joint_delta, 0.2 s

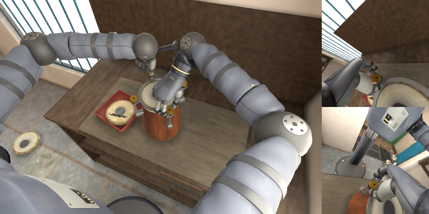R joints 88 24 -85 79 124 -99 -96, 469 -65 297, 0 0 -100, -91 41 0, 25, tips 14 26 125, 23 67 126, 6 66 124, -10 43 56, -22 42 51. L joints 91 19 -91 88 55 -99 103, 610 80 297, 0 0 -100, -80 -59 0, 26, tips 15 -26 124, 24 -67 125, 7 -67 126, -10 -40 66, -21 -39 59. Torso joints 745. Base. Camera 143 -209 789, 53 29 -80, 43 -90 -4

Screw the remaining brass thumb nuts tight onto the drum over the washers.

R499505501504500508512482t501506500i500494500m500498502r500497510l501497509 L500505500506498508489481t500495500i500505500m500506500l500500500 B500500500
